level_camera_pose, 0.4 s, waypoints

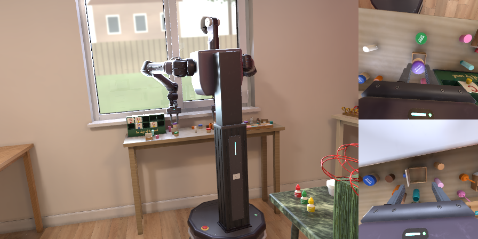R 303 407 2183, 0 100 0, 100 0 5, 71. L -65 388 2058, 0 100 0, -99 0 -14, 34. Base. Camera 481, -1 17 98, 100 7 0
R576602796500600500600500505071 L484597764500600500401500486034 B500500500

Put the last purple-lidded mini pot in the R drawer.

L484604766500600500401500486029
